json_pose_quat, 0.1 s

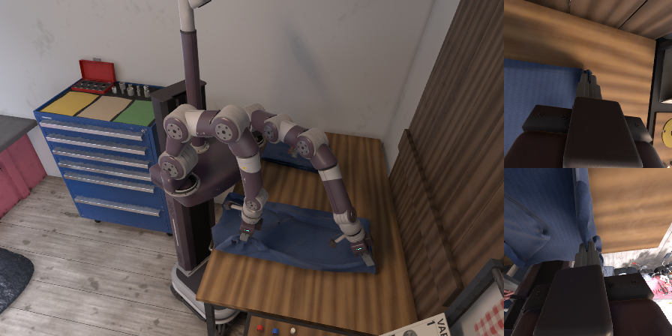R 294 -109 907, -18 -4 -98, 49 -87 -6, 4. L 692 136 869, 57 14 -81, 44 -88 16, 4. Base. Camera 785 -689 1865, -48 60 -64, 76 65 3
{"right": {"position": [0.294, -0.109, 0.907], "rotation": [0.005, -0.963, -0.253, 0.091], "gripper": 0.004}, "left": {"position": [0.692, 0.136, 0.869], "rotation": [0.006, 0.920, 0.240, 0.310], "gripper": 0.004}, "base": [0.000, 0.000, 0.000]}

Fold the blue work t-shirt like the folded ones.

{"right": {"position": [0.280, -0.084, 0.911], "rotation": [0.011, -0.960, -0.253, 0.116], "gripper": 0.002}, "left": {"position": [0.686, 0.148, 0.872], "rotation": [0.030, 0.917, 0.252, 0.307], "gripper": 0.000}}
